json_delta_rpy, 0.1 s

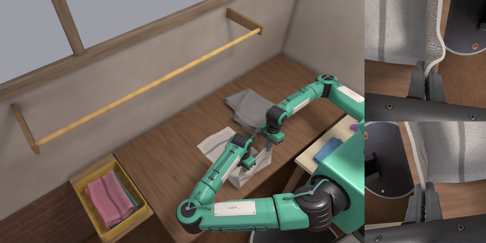R 411 14 161, -14 14 -98, 99 0 -15, 3. L 403 174 139, -15 -14 -98, -99 0 15, 3. Base. Camera 25 755 1258, 55 -35 -76, -58 -82 -4

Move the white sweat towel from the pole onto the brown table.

{"right": {"position": {"x": 8.5, "y": 0.7, "z": -7.2}, "rotation": {"roll": -0.1, "pitch": 1.9, "yaw": 0.0}, "grip": 0.00}, "left": {"position": {"x": 6.7, "y": -0.2, "z": -6.4}, "rotation": {"roll": 0.1, "pitch": 2.1, "yaw": 0.0}, "grip": 0.00}}
